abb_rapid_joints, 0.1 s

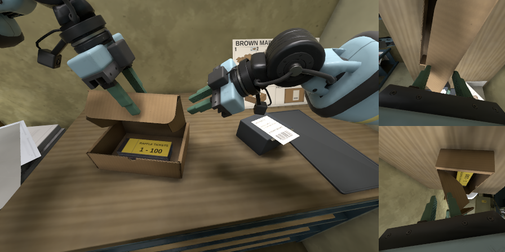R joints 131 40 -76 111 -88 52 -18, 541 -18 172, 34 72 -60, -92 12 -38, 26. L joints 154 37 -93 97 -60 82 -34, 515 111 198, 9 -34 -94, 99 -8 12, 53. Torso joints 282. Base. Head -1 40. Camera 235 -2 353, 77 -1 -64, -2 -100 0
T_ROB_R: MoveAbsJ [130.9,39.7,-76.3,110.8,-87.8,52.4,-17.9], vmax, fine, tool0;
T_ROB_R: g_MoveTo 26.0;
T_ROB_L: MoveAbsJ [154.1,37.5,-92.6,96.7,-59.8,82.2,-33.9], vmax, fine, tool0;
T_ROB_L: g_MoveTo 52.9;
Set_torso [282.4];
Set_base [0.0,0.0,0.0];
Set_head [-1.0,39.8];

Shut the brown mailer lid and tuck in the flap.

T_ROB_R: MoveAbsJ [128.7,35.9,-75.2,96.2,-74.6,59.9,-27.4], vmax, fine, tool0;
T_ROB_L: MoveAbsJ [154.0,37.4,-92.7,96.4,-59.8,82.2,-34.1], vmax, fine, tool0;
T_ROB_L: g_MoveTo 52.1;
Set_head [-1.0,39.7];
